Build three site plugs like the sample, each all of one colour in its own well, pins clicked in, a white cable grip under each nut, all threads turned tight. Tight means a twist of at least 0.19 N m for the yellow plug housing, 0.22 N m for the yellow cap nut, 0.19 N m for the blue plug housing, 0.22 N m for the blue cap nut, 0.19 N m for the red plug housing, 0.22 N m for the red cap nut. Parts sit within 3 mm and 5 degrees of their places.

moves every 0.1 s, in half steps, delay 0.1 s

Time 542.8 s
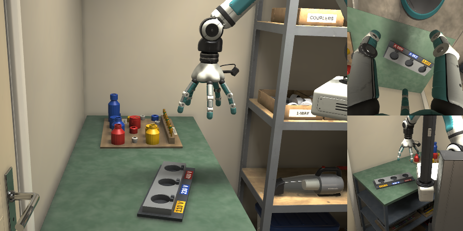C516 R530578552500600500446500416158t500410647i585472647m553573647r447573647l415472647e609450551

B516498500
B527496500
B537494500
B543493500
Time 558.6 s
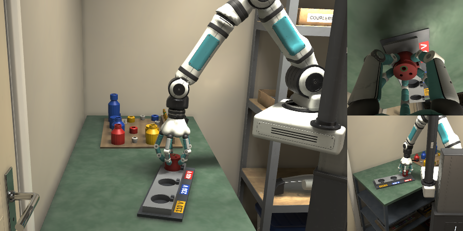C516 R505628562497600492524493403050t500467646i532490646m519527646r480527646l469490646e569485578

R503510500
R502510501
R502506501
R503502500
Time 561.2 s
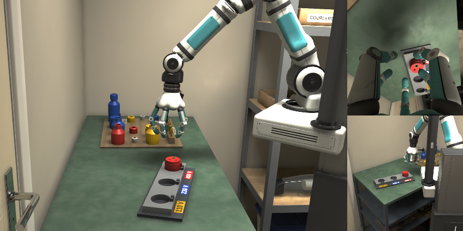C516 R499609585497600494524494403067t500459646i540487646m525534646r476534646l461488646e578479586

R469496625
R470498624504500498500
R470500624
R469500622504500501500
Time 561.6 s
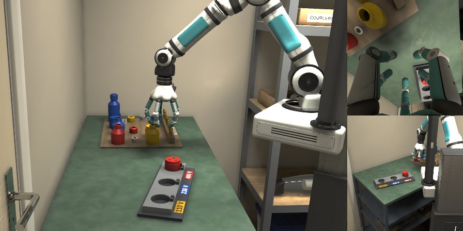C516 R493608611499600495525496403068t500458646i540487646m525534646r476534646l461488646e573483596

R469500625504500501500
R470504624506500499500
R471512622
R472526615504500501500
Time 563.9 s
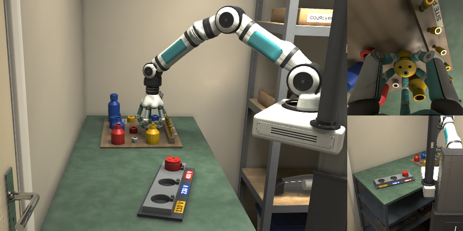C516 R481629660500600500526500403050t500467646i531490647m519527647r481527646l469490647e555508621

Rl507502497
Rt500504499i492503497m496494497r504495498l508503497
Rt500505498i491503497m495493497r505494497l509503497
Rt500506498i490504496m495492497r506493497l510504496
R503496500t500506497i489504495m494491496r506492496l511504495
R503482500t500507497i487504495m493490495r507491496l512504495
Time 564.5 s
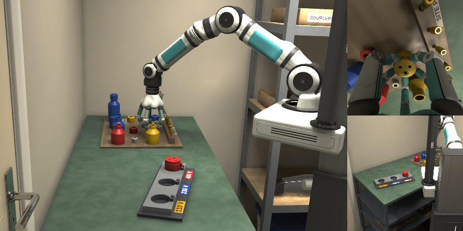C516 R481629659500600500526500403047t500468646i530490646m519526646r481525646l470490646e555508621

R503460500t500508497m492489495r508490495l513504495
R503426500500502500500i487504495m491488494r508489495l514505495
R504398495500504500500t500509496i486505494m491487493r509488494l514505494
R505382484500506500500t500510495i485505493m490487492r509488493
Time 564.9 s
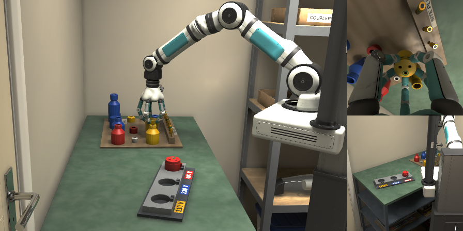C516 R481618659500600500525500403046t500468645i529490645m518525646r482525645l471490645e558504619

R507382465500508500500t500511495i483505493m489486492r510487493l516506493
R509396439500508500500t500512495i482506492m489485492r511486492l517506492
R512418413500510500500i481506491m488484491r511485491l518506491
R515448393498510499500t500514495i480506491m488483491r512484491l519507491
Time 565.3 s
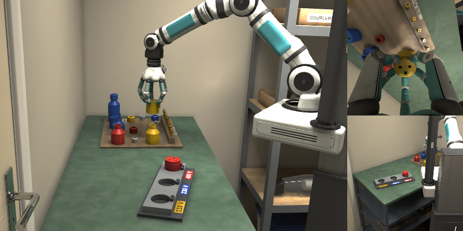C516 R482596649500600500520500402046t500468645i529490645m518525645r482525645l471490645e566492612

R516476381498510499500t500514494i479507490m487482490r512483490l520507490
R517500377498508499500t500515493i478507489m487482489r513483489l521507489
R517514377499508502500t500516492i477507488m486481488r514482488l522508488
R517520377499508502500t500517492i476508487m485480488r514481488l523508488
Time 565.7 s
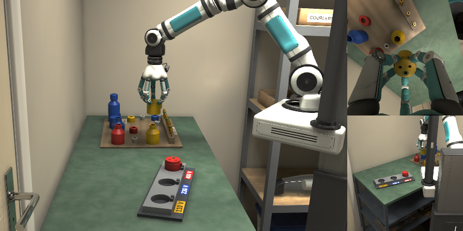C516 R484592624500600500513500401045t500469645i529490645m518524645r482524645l471490645e572484601

R519522378498508499500i475508487m485479487r515480488l524508487
R519522378498508499500t500518491i474508486m484478486r515479487l525508486
R517522377500508500500t500519490i473509485m483477485r516478486l526509485
R517522377499508502500t500520490i472509484m483477484r517477485l527509484
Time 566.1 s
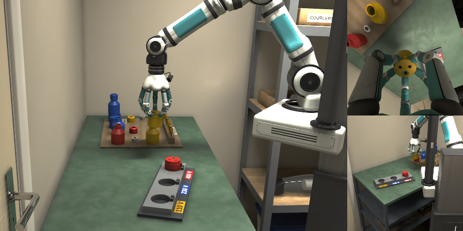C516 R487597597500600500506500400045t500469645i529490645m518524645r482524645l472490645e574482591

R517522377497508500500i471509483m482476483r517477484l528510483
R517520379498508499500t500521489i470509482m482475482r518476483l529510483
R517522379498508499500t500522488i469510481m481474481r519475482l530510481
R517522377499508502500
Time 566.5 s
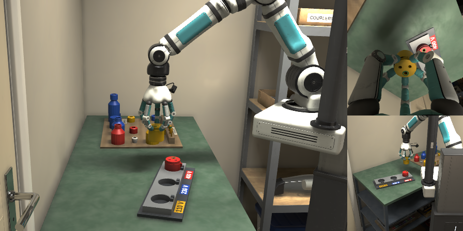C516 R490602571501600501500501400045t500469645i529490645m518524645r482524645l472490645e573482582

R517522377499508502500
R519520378497506500500
R517520379498506499500
R516522378500508500500
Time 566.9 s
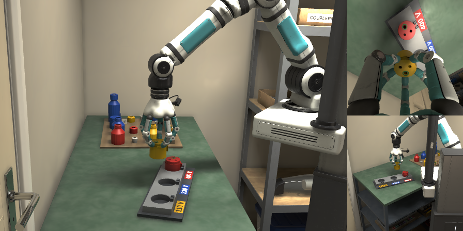C516 R492607544500600500495500400045t500469645i529490645m518525645r482524645l472490645e572484571

R517524377499508502500
R518526382497506500500
R516528391497506500500
R513530411
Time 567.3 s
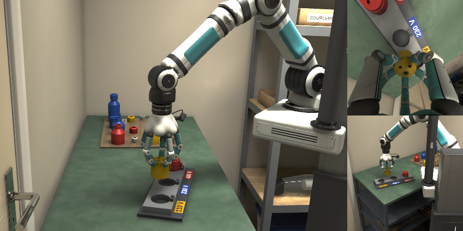C516 R495613519501600500490500401045t500469645i529490645m518525645r482524645l472490645e569490559

R510528432
R506524459
R505518481
R504508495500502500500
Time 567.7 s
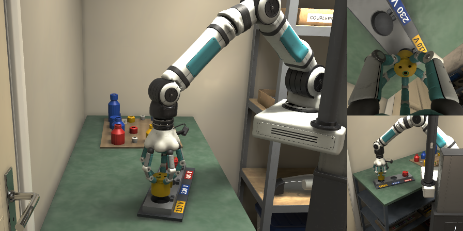C516 R496620506500600500489500401045t500469645i529490645m518525645r482524645l472490645e566496551

hold
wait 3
R502500501
R502506501
R500510503
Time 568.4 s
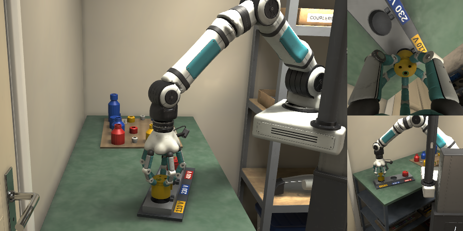C516 R496620505500600500488500401045t500469645i529490645m518525645r482524645l472490645e566497550

R500510503
R502508501
R502508501
R502508501i468509481l531510482
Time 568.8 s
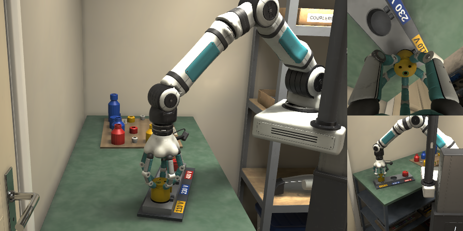C516 R496623505500600500488500401045t500469645i529490645m518525645r482524645l472490645e565499550

R502508501
R502510501
R502514501
R502510501
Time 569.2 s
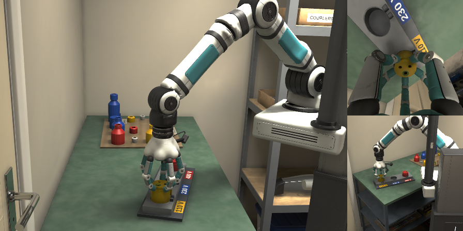C516 R496625505500600500488500401045t500469645i529490645m518525645r482524645l472491645e564500549

R502508501
R502508501500500500500
R502508501
R502504501
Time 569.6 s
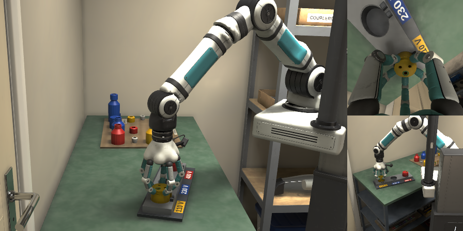C516 R496628505501600500488500401045t500469645i529490645m518524645r482524645l472491645e563501549

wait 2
Rt500516492i476507488m486481488r514481488l522507488
Rt500505498i493502497m495494497r504494497l507502497
Rt500499500i501500500m500500501r500501500l499500500
Rm500501500
Rr500501500
Rt500500499i500500499m500500499l500501500
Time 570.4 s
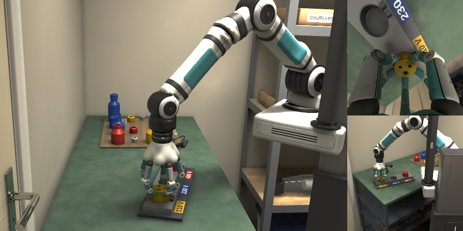C516 R496628505501600500488500401049t500467645i531490646m519526646r481526645l470490646e563501549

Rt500497500i502499500m502502500r498502500l497499500
Rt500493500i507498500m504506500r496505500l493498500
Rt500493501i508498501m505507501r495506501l491497501
Rt500496501i505499501m503505501l494498501
R503494502
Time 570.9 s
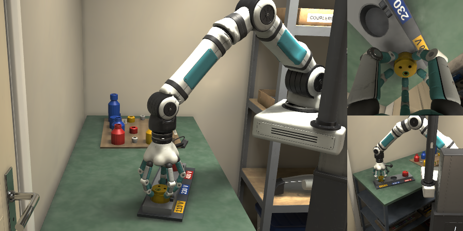C516 R496629505501600500488500401062t500460646i538488646m523532646r477531646l463488646e563502548

R503478502
R501460506
R493432525500500503500t500499500
R484416553502498504500t500497500i502499500m501501500r499502500l498500500
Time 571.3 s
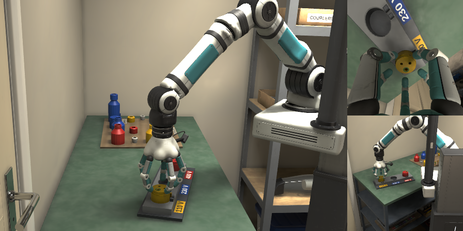C516 R496623506500600500488500401065t500460646i539488647m524533647r476533646l461487646e564499550

R474422583504498505500t500495500i505498500m503504500r497504500l495499500
R465446607504498505500
R461468619504498505500i503499500l497499500
R460482623505496506500
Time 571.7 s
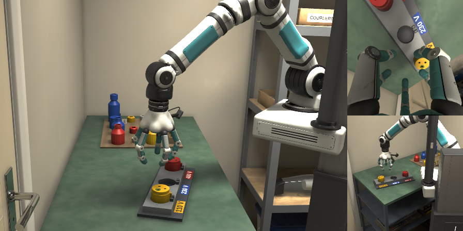C516 R490609525496600502489501401073t500455646i543486647m526536647r474536646l457486647e569490559

R462492625505496506500
R460494623505498506500
R459498625504498508500
R459498625505498509500
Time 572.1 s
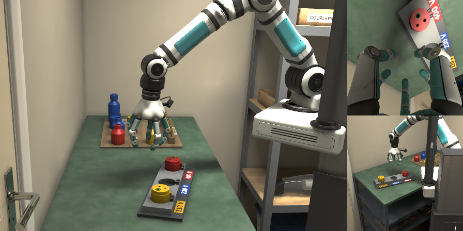C516 R481607552492600504491504400075t500455646i543486647m527537647r473537646l457486647e568488570

R462496625507498508500
R462496625505498506500
R460496623504496508500
R459498625505496509500
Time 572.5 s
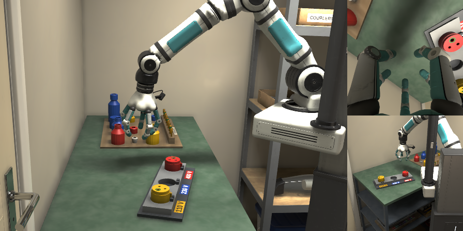C516 R472607579487599507493506400075t500455646i543486647m527537647r473537646l457486647e565488580

R462496625507498508500
R462496625507498508500
R460496623504498508500
R460496623504498508500
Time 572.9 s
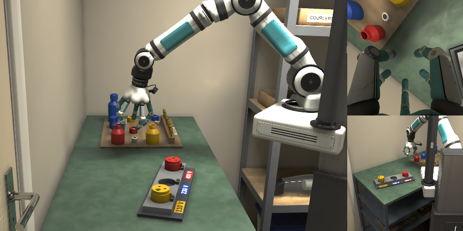C516 R463607605481598510495510401075t500455646i543486647m527537647r473537646l457486647e562491590

R462498625507498508500
R462498625507498508500
R460496623505498509500
R460496623504498508500
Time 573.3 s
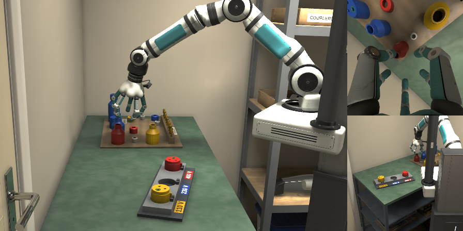C516 R455607632476596513496512401075t500455646i543486647m527537647r473537646l457486647e557497601

R462496625505498506500
R462498625505498506500
R460502623507498508500
R460508623505498509500
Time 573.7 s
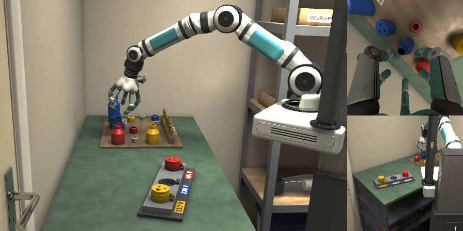C516 R446607659472595515497515401075t500455646i543486647m527537647r473537646l457486647e552507612

R462520617504498508500
R467534608505498506500
R476548580505498506500
R485552552
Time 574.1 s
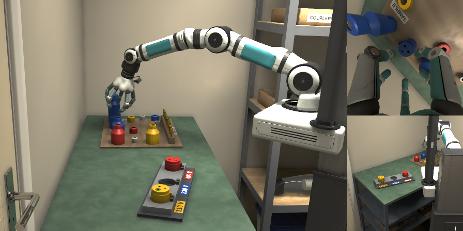C516 R438613683468593518498518402075t500455646i543486647m527537647r473537646l457486647e547527624

R493542525
R498528509
R502512501
R503504500502500501500
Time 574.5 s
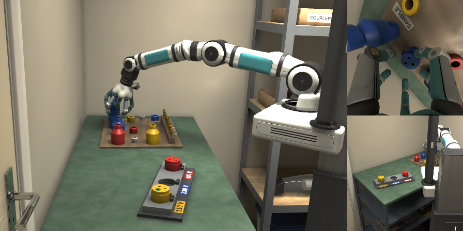C516 R436621688466592519498519402075t500455646i543486647m527537647r473537646l457486647e545541628

hold
hold
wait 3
R506496499
hold
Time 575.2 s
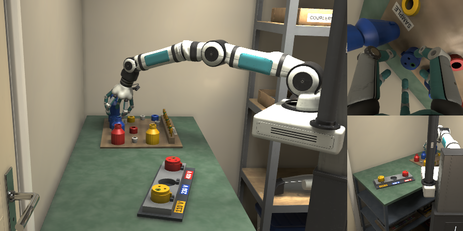C516 R436621688466592519498520402075t500455646i543486647m527537647r473537646l457486647e545541628

hold
hold
R503512500
R503528500499500502500
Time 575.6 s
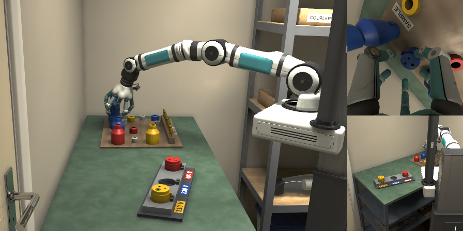C516 R436621688466592519498520402075t500455646i543486647m527537647r473537646l457486647e545540628

R504544498
R504548501
R503540500
R503524500
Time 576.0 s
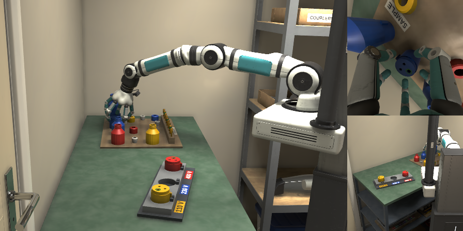C516 R436630688466592519498519402075t500455646i543486647m527537647r473537646l457486647e544545629

R503508500
R506502499
hold
hold
